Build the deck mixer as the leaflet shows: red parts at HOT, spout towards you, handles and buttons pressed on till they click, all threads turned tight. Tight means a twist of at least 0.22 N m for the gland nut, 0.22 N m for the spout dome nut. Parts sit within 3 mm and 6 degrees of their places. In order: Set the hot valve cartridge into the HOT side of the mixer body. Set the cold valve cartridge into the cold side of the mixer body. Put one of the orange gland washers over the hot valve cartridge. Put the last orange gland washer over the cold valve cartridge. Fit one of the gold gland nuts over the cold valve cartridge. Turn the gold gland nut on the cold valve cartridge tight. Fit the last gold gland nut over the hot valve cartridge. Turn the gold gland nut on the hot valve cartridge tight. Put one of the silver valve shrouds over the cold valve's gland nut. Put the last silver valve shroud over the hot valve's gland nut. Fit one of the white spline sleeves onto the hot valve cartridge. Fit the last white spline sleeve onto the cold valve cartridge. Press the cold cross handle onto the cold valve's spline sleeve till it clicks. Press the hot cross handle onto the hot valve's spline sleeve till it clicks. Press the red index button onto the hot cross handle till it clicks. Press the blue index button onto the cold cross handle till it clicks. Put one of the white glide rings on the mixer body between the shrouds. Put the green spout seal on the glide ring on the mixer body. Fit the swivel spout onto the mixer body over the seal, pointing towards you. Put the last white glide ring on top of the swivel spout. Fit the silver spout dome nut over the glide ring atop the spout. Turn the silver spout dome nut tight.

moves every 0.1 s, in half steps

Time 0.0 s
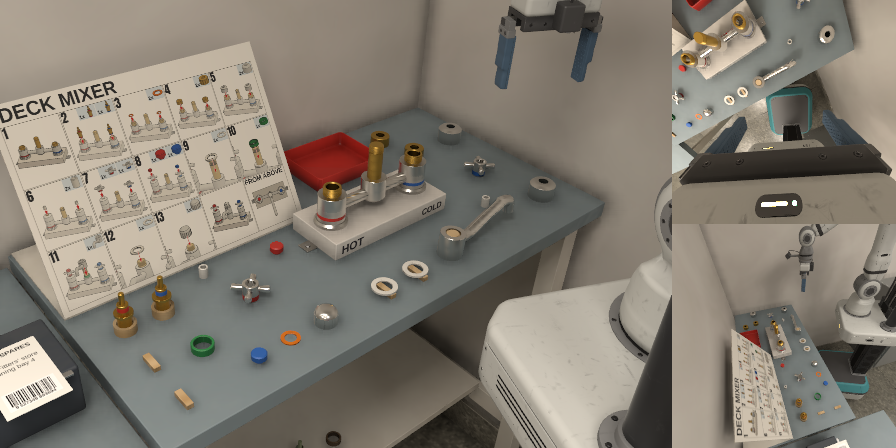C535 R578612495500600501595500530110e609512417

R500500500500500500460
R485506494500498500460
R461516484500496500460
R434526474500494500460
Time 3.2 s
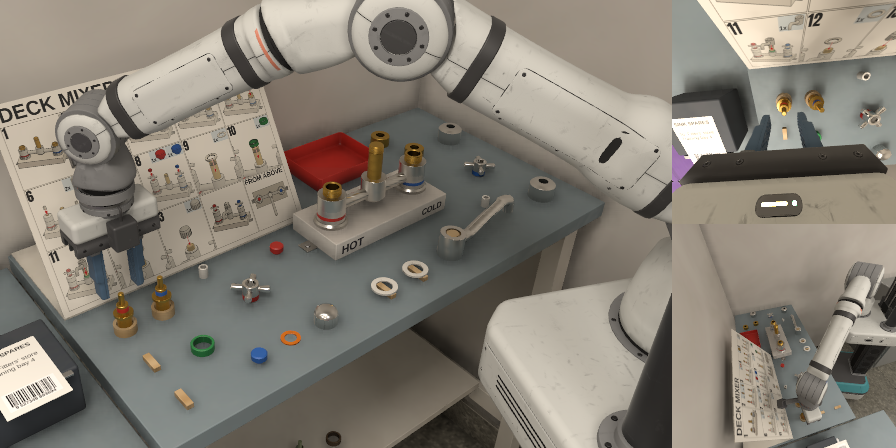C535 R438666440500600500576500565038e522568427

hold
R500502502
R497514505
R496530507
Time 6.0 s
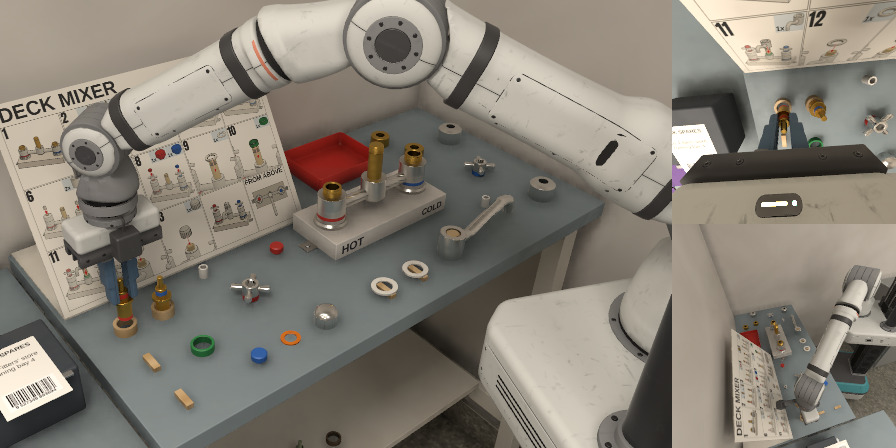C535 R438671442500600500576500565015e521569428

R540424537
R559434552
R575454564
R583472572
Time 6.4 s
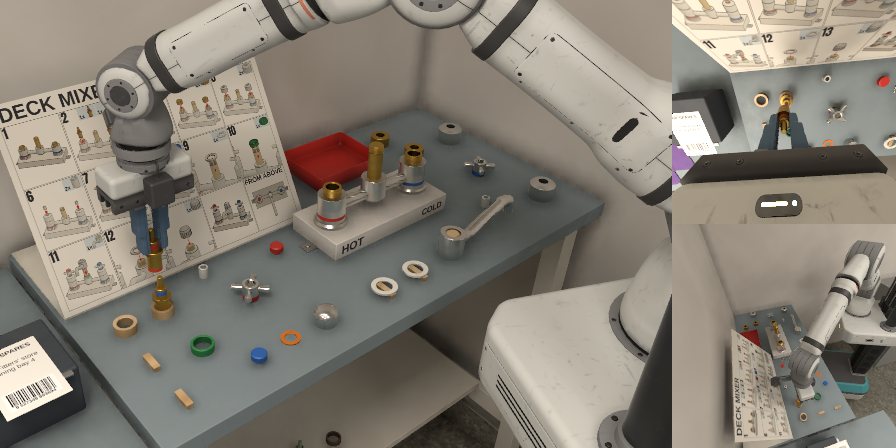C535 R450656452499600500576501565015e531554432

R585484574
R587484575
R587482575
R587482575
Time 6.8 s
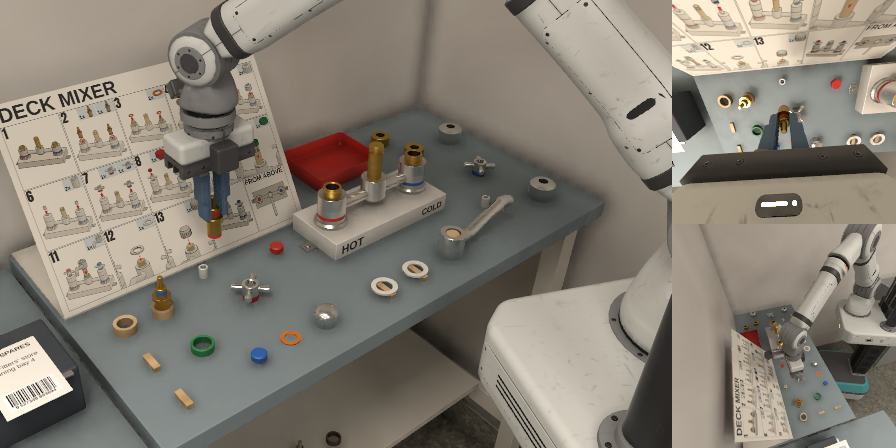C535 R468652468499600500576501565015e542544439

R585484574
R585484572
R585482572
R585482574
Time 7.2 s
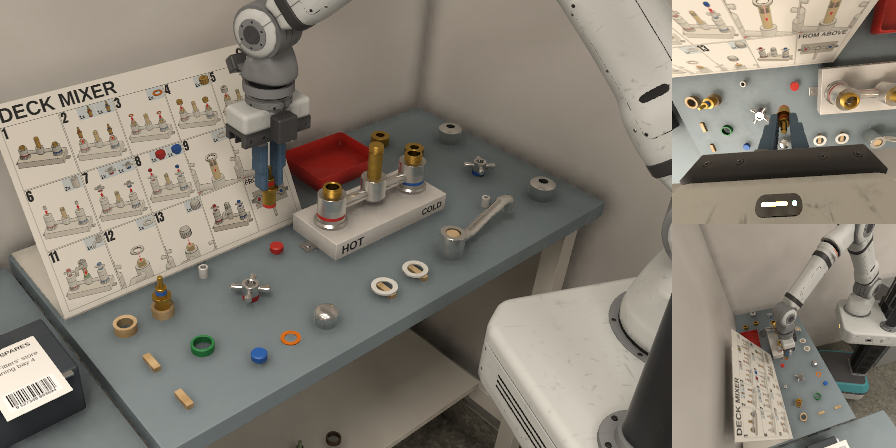C535 R486649483500600500576500565015e553537445

R583486574
R581492572
R570500560
R554508546
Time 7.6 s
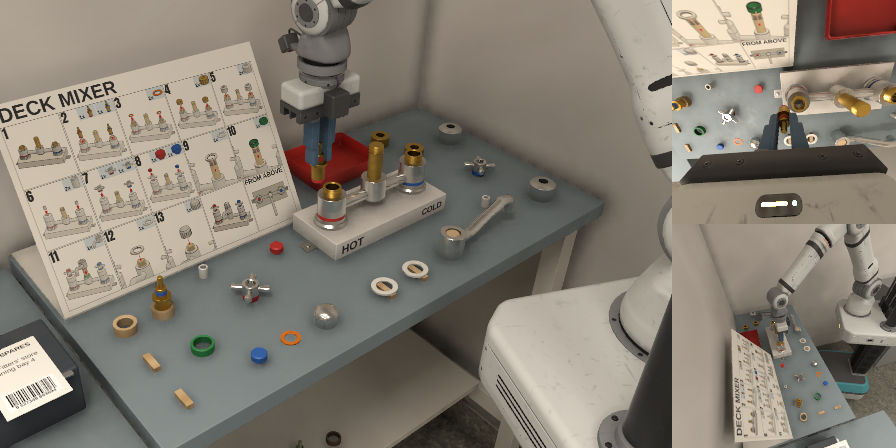C535 R502647496500600500576500565015e562533451

R531512526
R510510509
R500506500
hold
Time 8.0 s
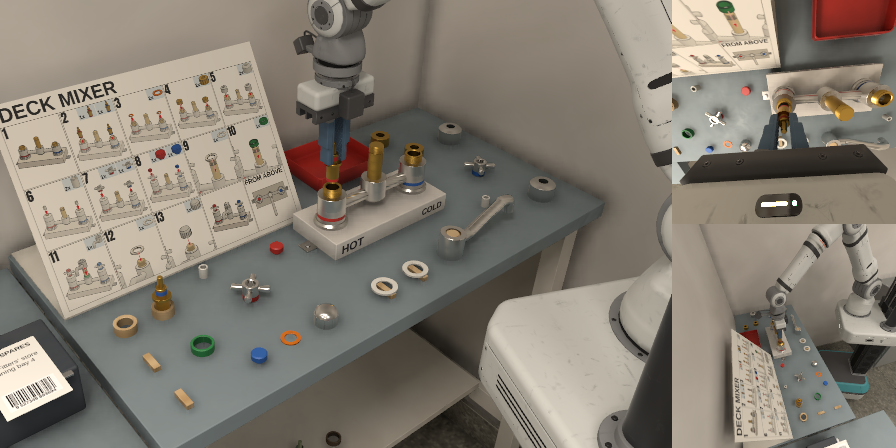C535 R507649501500600500576500565015e563534453

hold
hold
R502506499
R502514499
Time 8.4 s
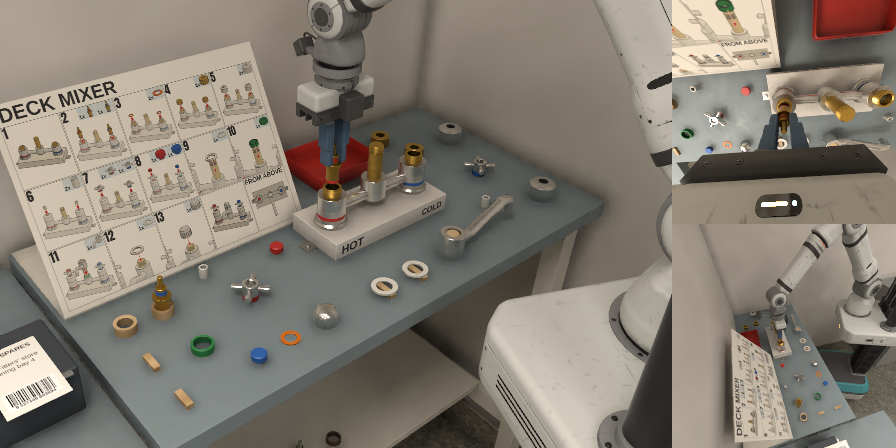C535 R507650501500600500576500565015e563534453

R502516500
R500516500
R500530500
R500544500
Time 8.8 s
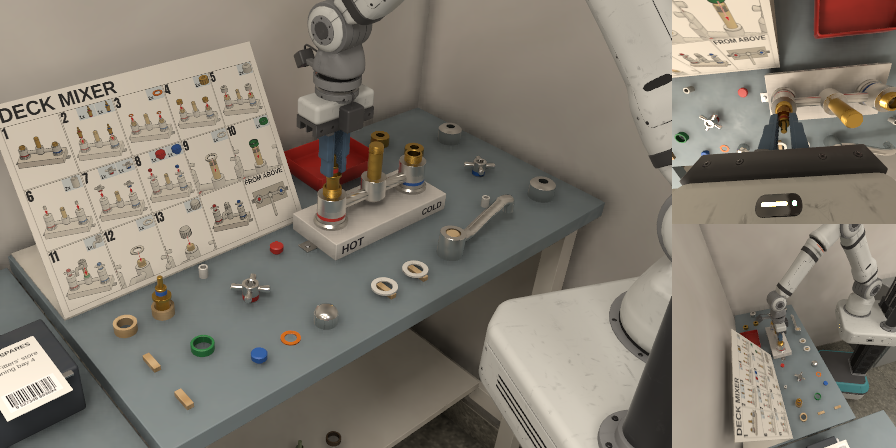C535 R507655501500600500576500565015e561536455

R500536500
R500518500
hold
hold
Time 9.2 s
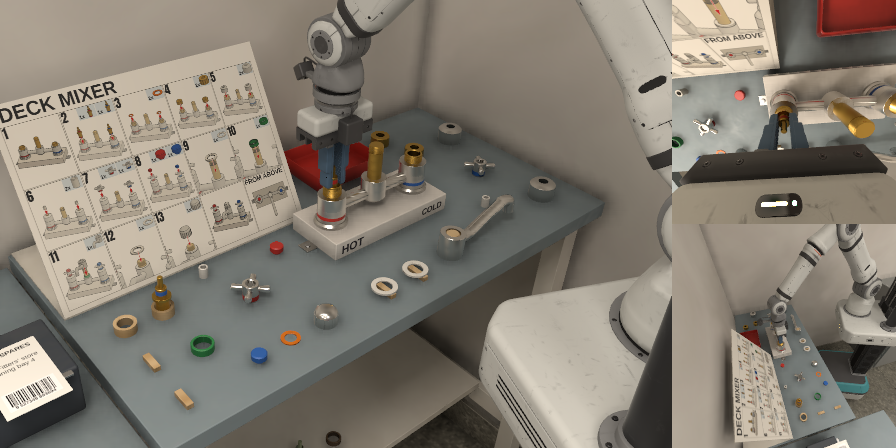C535 R507660501500600500576500565015e559538456

R500502500500500500510
R500502500500500500509
hold
hold
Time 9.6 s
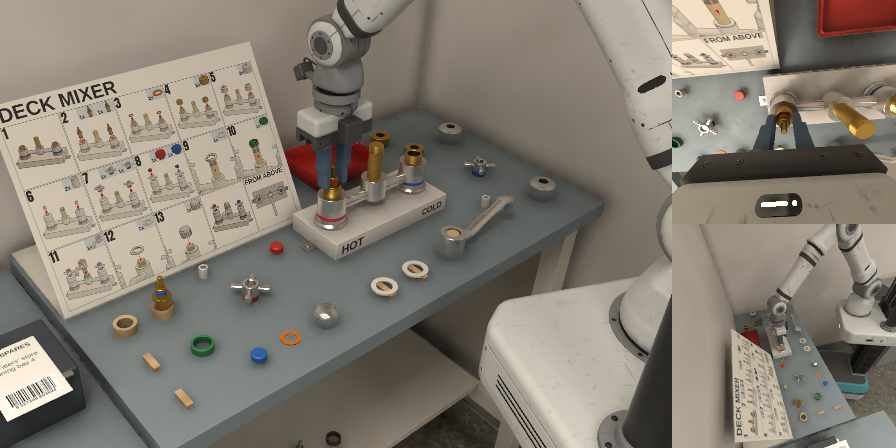C535 R507660501500600500576500565024e559538456

hold
hold
R500474500500500500514
R497450497
R482440483
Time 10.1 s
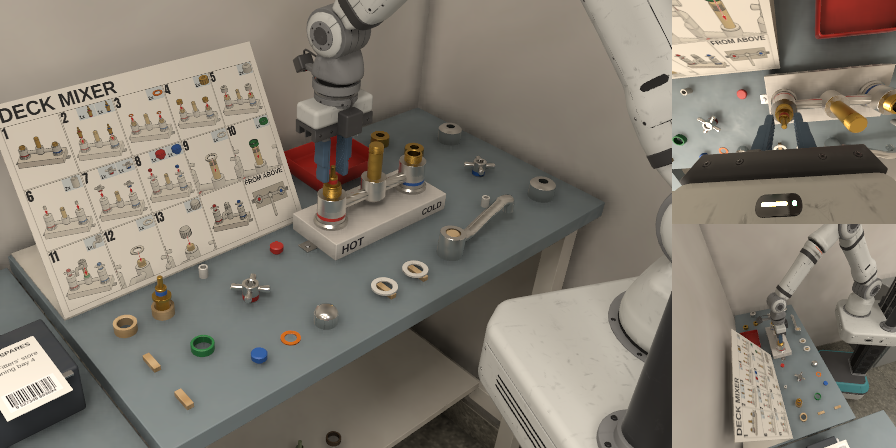C535 R507655501500600500576500565032e561536455

R462454464
R441482448
R429508437
R422522433
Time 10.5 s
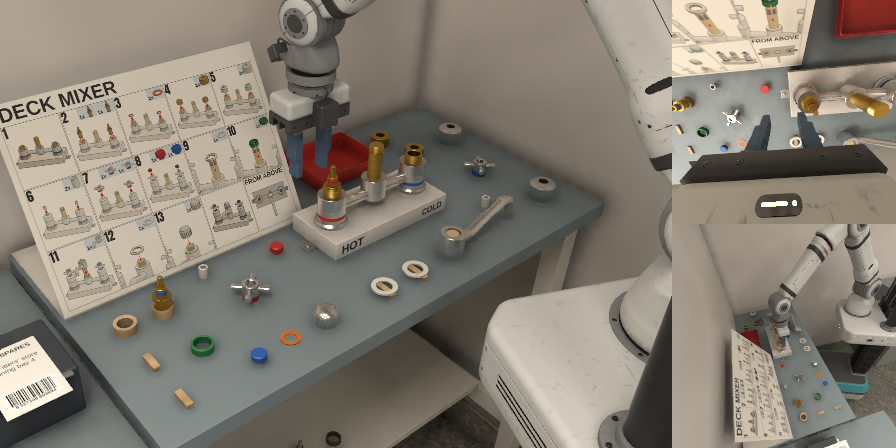C535 R496650491500600500576500565038e557535449

R422526431
R424526432
R424526434
R422526433
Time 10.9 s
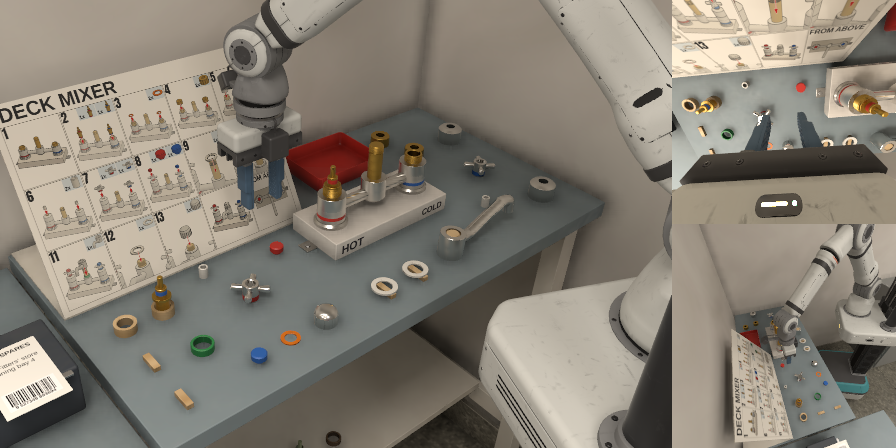C535 R482655479500600500576499565038e547541444

R424526432
R424526432
R424526434
R423526436
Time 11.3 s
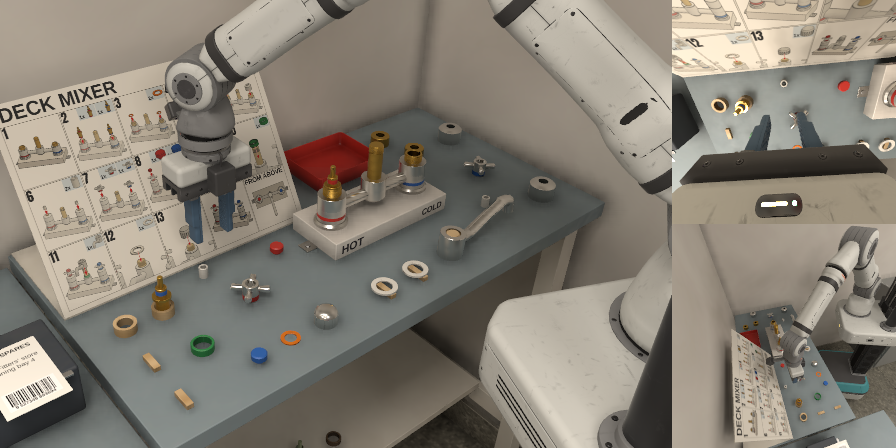C535 R463661463500600500576500565038e536550438

R429524437
R439520446
R453516457
R473508477
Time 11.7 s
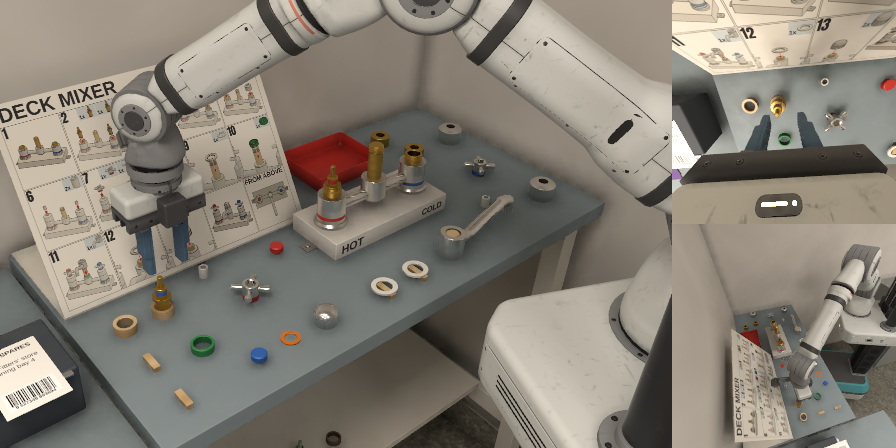C535 R450666452500600500576500565038e528559433

hold
hold
hold
R500516500
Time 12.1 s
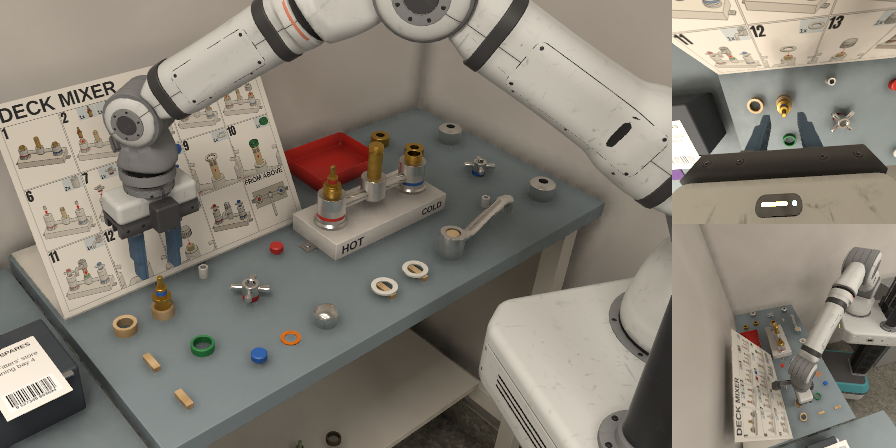C535 R449666451500600500576500565038e527560432

R502532500
R501546502
R500546502
R500534500
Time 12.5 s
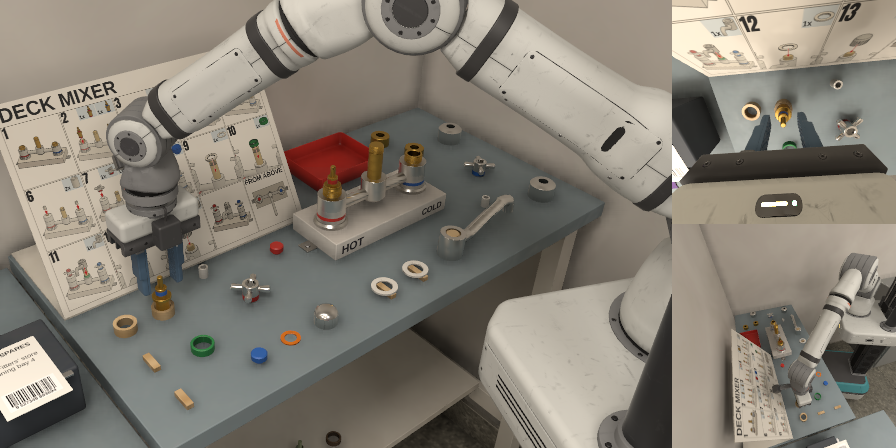C535 R449674451500600500576500565038e525564433

R500518500
R500506500
hold
hold
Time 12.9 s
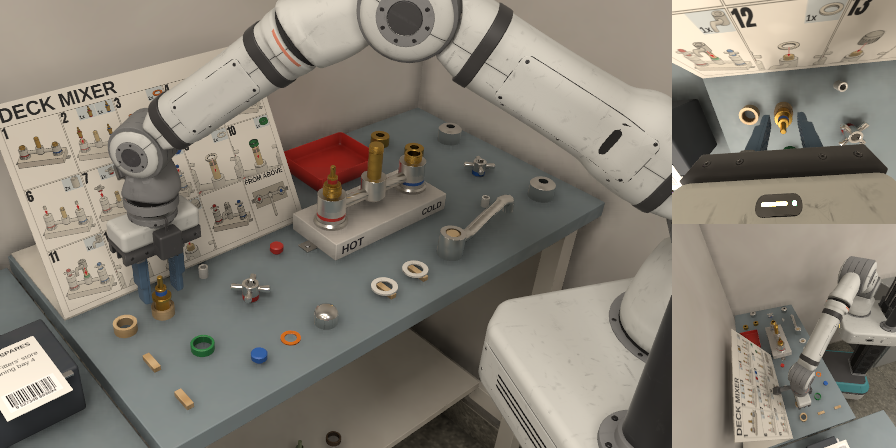C535 R449677451500600500576500565038e524566433

hold
R500500498500500500474
hold
hold
hold
